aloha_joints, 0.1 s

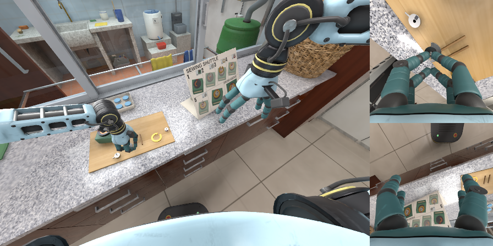R joints -13 130 36 125 -48 81 140, 351 -216 316, 0 0 -100, 0 100 0, 112, tips 19 -66 131, 19 66 131, -19 66 131, -19 -66 131. L joints 104 50 -122 114 -90 67 44, 422 197 80, 0 0 -100, 95 -31 0, 1, tips 19 7 131, 19 -11 131, -19 -8 131, -19 5 131. Torso joints 818. Base. Camera 127 -11 591, 60 -9 -79, -14 -99 0
[1.817, 0.873, -2.130, 1.996, -1.576, 1.170, 0.760, 0.01, 0.019, 0.007, 0.131, 0.019, -0.011, 0.131, -0.019, -0.008, 0.131, -0.019, 0.005, 0.131, -0.235, 2.275, 0.637, 2.189, -0.839, 1.410, 2.445, 1.00, 0.019, -0.066, 0.131, 0.019, 0.066, 0.131, -0.019, 0.066, 0.131, -0.019, -0.066, 0.131, 0.818, 0.000, 0.000, 0.000]

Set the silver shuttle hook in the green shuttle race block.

[1.875, 0.915, -2.136, 1.874, -1.482, 1.212, 0.649, 0.00, 0.019, 0.002, 0.129, 0.019, -0.003, 0.129, -0.019, -0.002, 0.128, -0.019, -0.002, 0.128, -0.235, 2.275, 0.637, 2.188, -0.839, 1.410, 2.444, 1.00, 0.019, -0.066, 0.131, 0.019, 0.066, 0.131, -0.019, 0.066, 0.131, -0.019, -0.066, 0.131, 0.818, 0.000, 0.000, 0.000]
